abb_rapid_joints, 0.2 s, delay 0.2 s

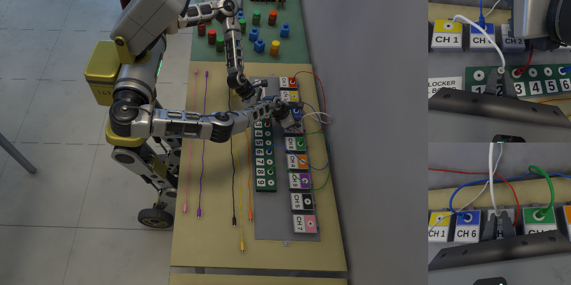R joints 78 -5 -110 46 56 -40 62, 653 56 60, 65 16 -75, 24 -97 0, 12. L joints 87 33 -120 107 27 -55 96, 516 103 61, 66 -12 -74, -18 -98 0, 12. Torso joints 431. Base. Camera 381 -786 1205, -5 52 -85, 99 11 0
T_ROB_R: MoveAbsJ [78.4,-5.1,-109.5,45.6,55.6,-40.4,61.8], vmax, fine, tool0;
T_ROB_R: g_MoveTo 12.1;
T_ROB_L: MoveAbsJ [86.8,32.5,-120.0,106.8,27.0,-54.6,96.1], vmax, fine, tool0;
T_ROB_L: g_MoveTo 12.1;
Set_torso [431.0];
Set_base [0.0,0.0,0.0];

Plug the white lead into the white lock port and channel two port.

T_ROB_R: MoveAbsJ [75.1,-7.1,-109.8,40.5,55.1,-37.8,60.4], vmax, fine, tool0;
T_ROB_R: g_MoveTo 0.0;
T_ROB_L: MoveAbsJ [84.7,31.3,-121.1,104.2,24.8,-53.2,97.7], vmax, fine, tool0;
T_ROB_L: g_MoveTo 0.0;
Set_base [-0.1,0.1,0.0];
